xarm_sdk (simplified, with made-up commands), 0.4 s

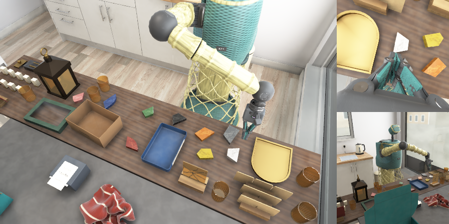R 695 180 107, 31 -5 -95, -18 -98 0, 0. Base. Camera 1332 -11 1002, -60 -17 -78, -25 97 -2
arm.set_servo_cartesian([695.0, 180.4, 106.6, -179.8, -18.1, -10.6])
arm.set_gripper_position(2)
base.move(0.0, 0.0, 0.0)

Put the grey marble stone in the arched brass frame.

arm.set_servo_cartesian([678.4, 155.3, 90.3, -179.6, -18.5, -15.1])
arm.set_gripper_position(604)
